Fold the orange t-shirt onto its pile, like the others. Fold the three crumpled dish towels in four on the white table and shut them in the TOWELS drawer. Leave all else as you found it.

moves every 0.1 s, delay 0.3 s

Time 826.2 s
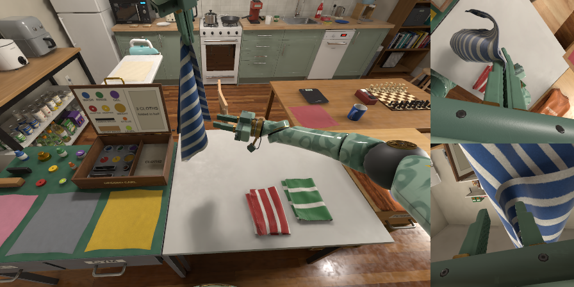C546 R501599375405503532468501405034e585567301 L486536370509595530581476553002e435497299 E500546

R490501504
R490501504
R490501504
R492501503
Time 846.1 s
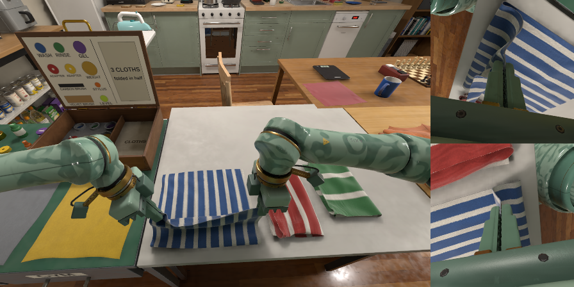C546 R530611297500599484505484401002e601559292 L466610294538592487472524593002e377555275 E500546

R498501514497500500500 L498500515495491505500
R497501514497500500500 L498500515495491505500
R498500514497499500500 L498501514495491505500
R498500514496499500500 L498501515495491505500
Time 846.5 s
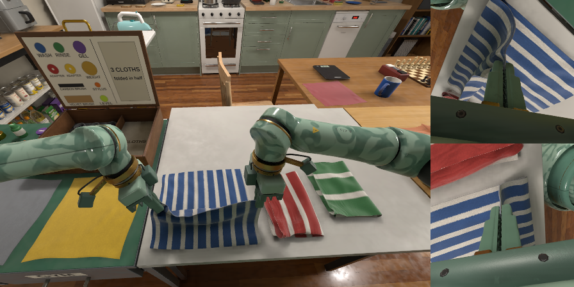C546 R529611303500598478506478403002e598558294 L466611299533593485460528587002e380554279 E500546

R498501514496500500500 L497501515495491505500
R498501515497500500500 L497501515495491505500
R497501515497500500500 L498502515495491505500
R497503515497500500500 L498504515496491505500
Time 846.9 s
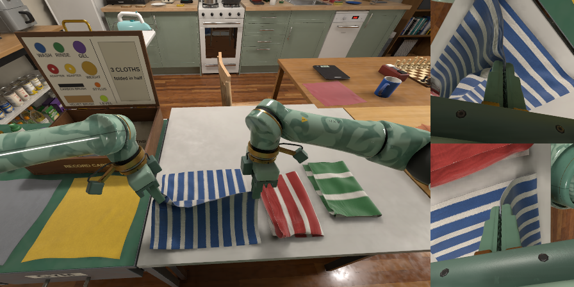C546 R528611309500596473507473404002e595557296 L465611306528594482447531579002e384552283 E500546

R498505515497500500500 L497506515497490506500
R498507515497500500500 L498507515498490506500
R498509516497500500500 L498509515498490506500
R498511516497500500500 L497510515498490506500
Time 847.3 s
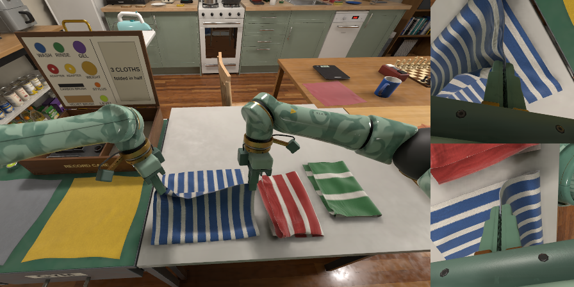C546 R527613315500595468506469405002e590556298 L464613313524595479435532569002e388551287 E500546

R498512516497500501500 L497511516498490506500
R498512515498500501500 L497511515498490506500
R498512515498500500500 L498511515498490506500
R497512515498500500500 L498511515499490506500
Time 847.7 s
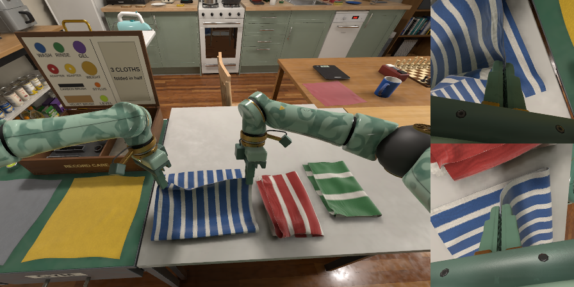C546 R526617322500593464507464407002e585556300 L463617319518596478423528557002e392551291 E500546

R497511515498500500500 L498511515500490505500
R498511514498500500500 L498511514501490505500
R498510513498500500500 L498510514502490505500
R498508510 L499508511502492504500
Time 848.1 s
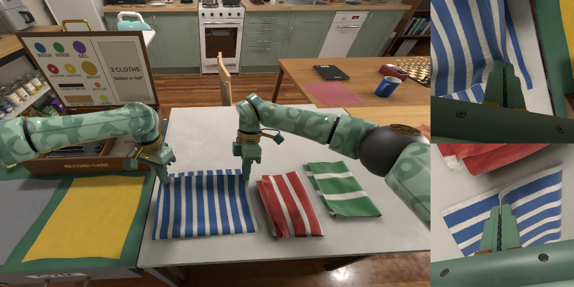C546 R525622329500592460507460408002e578558302 L462622326513597478413522545002e398552295 E500546

R499506507499500500500 L499506507501495503500
R499503503 L499503503
R500501501 L500500501500499501500
L500499500
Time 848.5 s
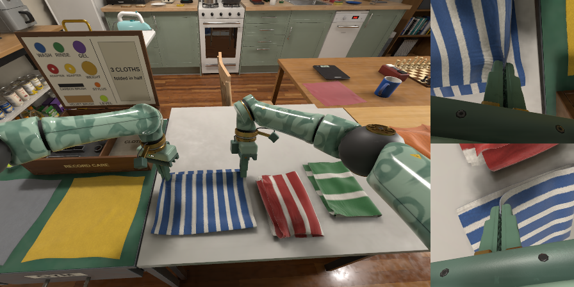C546 R525626334500591458507458410002e570559303 L462626331510598481407516534002e402553297 E500546

hold
hold
R500500501 L499501501501499500500
R500502503 L499502503502498501500
R499503506501500499500 L499503505503497501500
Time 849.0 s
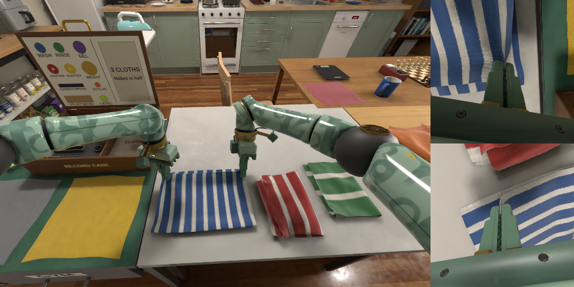C546 R524627335500591458507458410002e568559303 L461627332509598481407515533002e403553297 E500546

R499504507502500499500 L498504507504496501500
R499504508502500500500 L497504508504496501500
R500504507502500500500 L497504507504497502500
R500504506502500500500 L499503505503497502500
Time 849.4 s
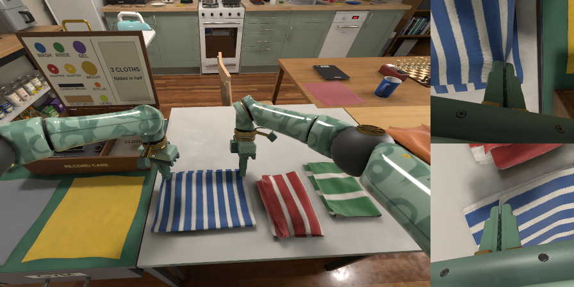C546 R524628336500591458507458410002e566559303 L461628333508598483406513531002e403553297 E500546

R500503504 L499502504502498501500
R500501502
hold
hold
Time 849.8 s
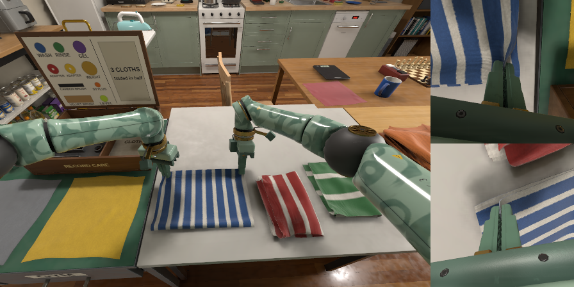C546 R524630340500592460507461408002e563560304 L460630336507599489404510526002e403554297 E500546

hold
R500499500500500500514 L500499499500500500514
hold
R500499499
hold
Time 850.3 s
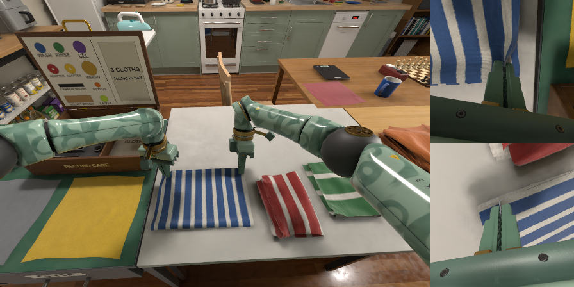C546 R524630340500592461507461408002e562560304 L460630337507599489404510526002e403554297 E500546

hold
R500499501502500500500 L499500500501499501500
R500499503504500500500 L498499500502498502500
R501498505505500500500 L496499500503498503500
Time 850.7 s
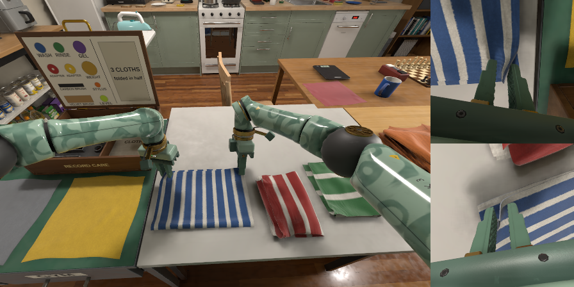C546 R524630340500592461507461408016e562560304 L460630337507599489404510526016e403554297 E500546

R500498506507500500500 L494498501503498503500
R500498507508500500500 L493498501503497503500
R501498507507500500500 L494498500503497503500
R500497508507500500500 L494497500503498503500
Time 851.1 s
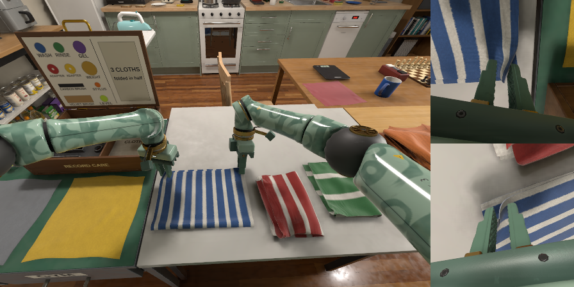C546 R524630342500594465507465407016e564560304 L459630337505600492403507524016e403553297 E500546

R500496509508500501500 L493497501503498503500
R500495510508500501500 L492496501502498503500
R500496511507500500503 L491496500502498502503
R500495510507500500500 L492495500502498502500
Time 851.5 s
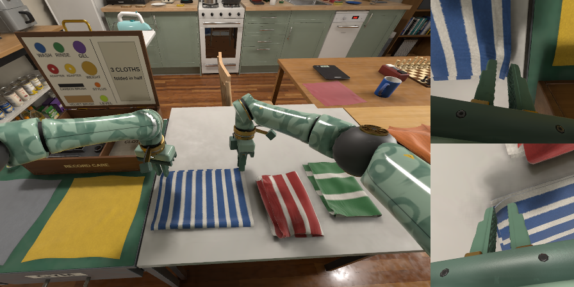C546 R524629345500597475507475403016e568559303 L457629337501600496402502521016e401552296 E500546

R500494506507500500504 L495494500
R501493503506500500500 L498492499501499501500
R500492500504500500500 L500491498
R500489499503500500500 L501490498500500499500
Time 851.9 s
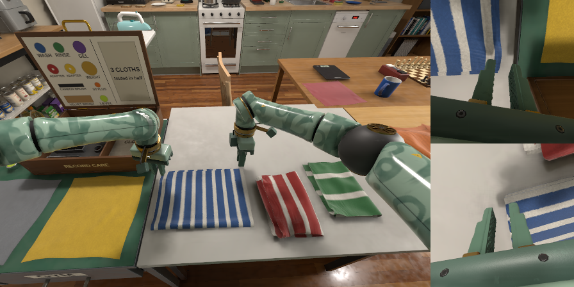C546 R524627349500599486507486401019e570558303 L453628338497600500402498518019e399551296 E500546

R500487499503500500503 L501488497500500498504
R500486499503500500500 L502486496
R500485499503500500500 L504484495
R500483499503500500500 L506483495500500499500
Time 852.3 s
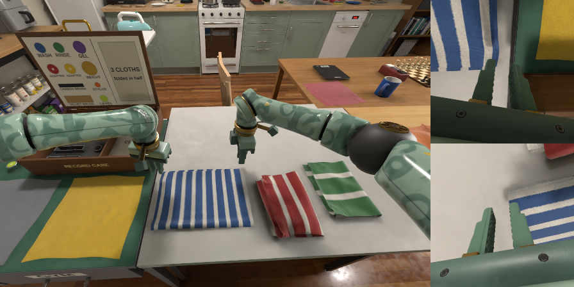C546 R524624350500600493507493401020e574557303 L453624338497600500402497517019e398549295 E500546

R500483498503500500500 L507483494
R500486497503500500500 L506485495500500499500
R500489498502500500503 L505489496500500499503
L502494498
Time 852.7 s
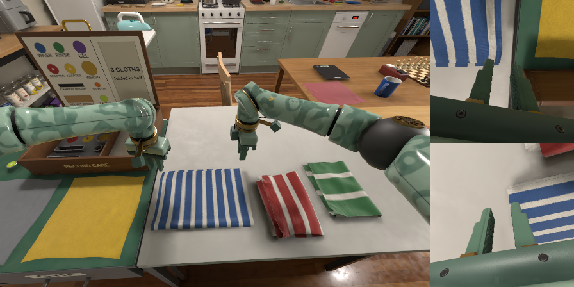C546 R524618350500600497507497400023e577554303 L454618336499600501401499517023e397545295 E500546

hold
hold
hold
hold
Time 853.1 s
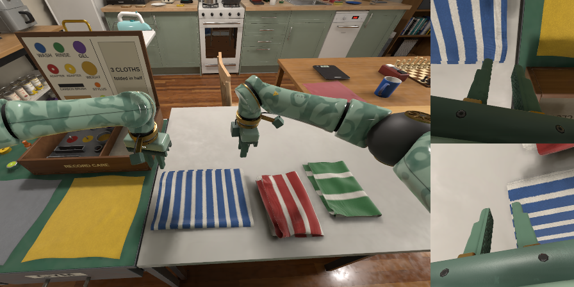C546 R524613349500600500507500400026e579552303 L456613335500600501401500517026e396543295 E500546

hold
R498497498500496500500 L503498493
R495495497500492500500 L505496486500498500500
R492492495501487500500 L507493480500497499500
R489491493501484501500 L509492476499497499500
R488491493500482501500 L510491474499497499500
